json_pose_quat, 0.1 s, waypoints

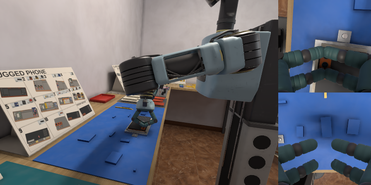R 362 -228 86, 26 -1 -97, -2 -100 0, 17, tips 19 -17 109, 19 17 109, -19 17 110, -19 -18 109. L 337 73 25, -4 29 -96, 99 11 -1, 0, tips 19 4 109, 19 -6 109, -19 -5 107, -19 6 107. Base. Camera 238 708 326, 20 -96 -21, -97 -21 6
{"right": {"position": [0.362, -0.228, 0.086], "rotation": [0.001, 0.991, -0.012, 0.132], "gripper": 0.017, "thumb": [0.019, -0.017, 0.109], "index": [0.019, 0.017, 0.109], "middle": [-0.019, 0.017, 0.110], "ring": [-0.019, -0.018, 0.109]}, "left": {"position": [0.337, 0.073, 0.025], "rotation": [0.115, -0.662, -0.735, -0.095], "gripper": 0.000, "thumb": [0.019, 0.004, 0.109], "index": [0.019, -0.006, 0.109], "middle": [-0.019, -0.005, 0.107], "ring": [-0.019, 0.006, 0.107]}, "base": [0.000, 0.000, 0.000]}

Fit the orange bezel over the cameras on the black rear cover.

{"right": {"position": [0.363, -0.229, 0.086], "rotation": [0.000, 0.991, -0.013, 0.132], "middle": [-0.019, 0.018, 0.110]}, "left": {"position": [0.342, 0.076, 0.021], "rotation": [0.119, -0.660, -0.735, -0.095], "thumb": [0.019, -0.002, 0.104], "index": [0.019, 0.003, 0.102], "middle": [-0.019, 0.003, 0.102], "ring": [-0.019, -0.002, 0.102]}}
